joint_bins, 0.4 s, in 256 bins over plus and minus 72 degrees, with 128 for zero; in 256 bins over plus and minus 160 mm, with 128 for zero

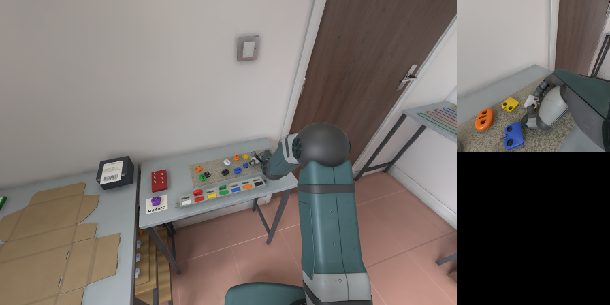R joints -9 42 110 -29 60, 690 138 3, 41 59 -70, 82 -57 0, 15, tips 17 25 107, 17 67 108, 7 44 67. Torso joints 507. Base. Head 7 44. Camera 22 183 683, 71 9 -69, 12 -99 0

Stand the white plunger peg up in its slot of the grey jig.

128 125 128 132 126 33 128 128 128 128 128 128 128 128 129 128 128 128 128 128 128
